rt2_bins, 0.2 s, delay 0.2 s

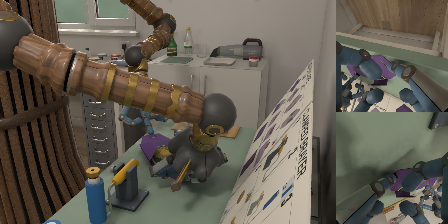R 669 -143 17, -43 40 -81, -59 55 59, 15, tips 0 -1 180, 34 0 133, 0 34 132, -34 0 132. L 434 72 16, 44 -40 -80, -59 55 -59, 16, tips 0 2 179, 34 0 132, 0 -34 132, -34 0 132. Base. Camera 1005 -828 475, -46 82 -35, 88 48 -2

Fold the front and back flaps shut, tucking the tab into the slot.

0 128 128 131 133 132 128 237 128 129 127 128 128 128 128 128 128 128 128 128 128 128 131 124 123 128 233 128 129 129 128 128 128 128 128 128 128 128 128 128 128 128
